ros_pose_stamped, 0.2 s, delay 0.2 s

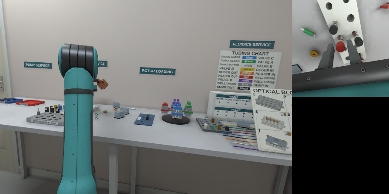R 759 126 86, 0 0 -100, 50 86 0, 30. Base. Camera -320 -126 312, 97 -15 -17, -14 -99 5
pose: {position: {x: 0.7591, y: 0.1264, z: 0.0856}, orientation: {x: -0.261, y: -0.965, z: 0.000, w: 0.001}}
gripper: {position: 0.0301}
base: {forward: 0.0000, left: 0.0000, turn_left: 0.000}

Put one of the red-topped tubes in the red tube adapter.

pose: {position: {x: 0.7591, y: 0.1271, z: 0.0922}, orientation: {x: -0.261, y: -0.965, z: 0.000, w: 0.001}}
gripper: {position: 0.0151}
base: {forward: 0.0000, left: 0.0001, turn_left: 0.000}
